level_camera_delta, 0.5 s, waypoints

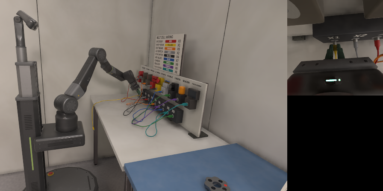R -5 428 1686, 51 83 21, 38 -1 -92, 12. Base. Camera 1328, 2 25 97, 100 -7 0

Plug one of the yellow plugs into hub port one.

R507500504501500499488 B500500500
